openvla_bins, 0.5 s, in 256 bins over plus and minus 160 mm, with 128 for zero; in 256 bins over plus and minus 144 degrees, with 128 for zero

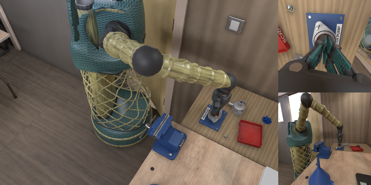R 424 94 1378, 1 64 77, -69 -56 47, 4. Base. Camera 1199, 0 -64 -77

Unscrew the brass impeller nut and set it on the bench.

129 128 128 127 96 89 0 128 128 128
